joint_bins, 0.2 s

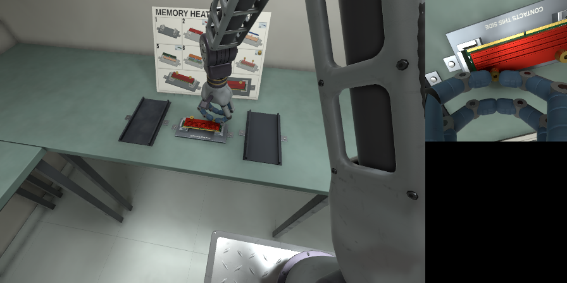R joints -30 38 107 0 35 -45, 739 272 39, 0 0 -100, 26 96 0, 7, tips 19 -12 131, 18 11 130, -18 6 129, -18 -6 129. Torso joints 435. Camera 272 203 546, 58 10 -81, 17 -98 0

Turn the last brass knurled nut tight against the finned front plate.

130 126 132 129 126 208 0 128 128 128 128 128 128 128 128 128 128 128 128 128
